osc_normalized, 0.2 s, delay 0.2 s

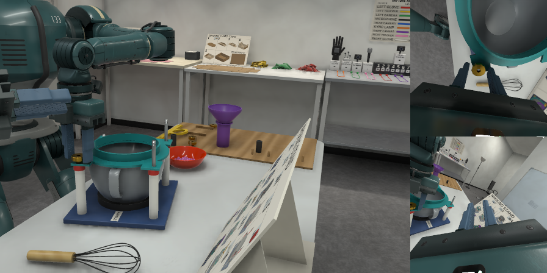R 568 -218 307, 24 97 -1, 69 -16 71, 20. L 420 -91 152, 0 -1 -100, 98 20 0, 40. Base. Camera 1096 -540 439, -58 76 -29, 79 62 4

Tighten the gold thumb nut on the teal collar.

[0.000, 0.000, 0.000, 0.000, 0.000, 0.000, 0.64, 0.000, 0.000, 0.000, -0.001, -0.003, 0.449, 0.27, 0.000, 0.000, 0.000]
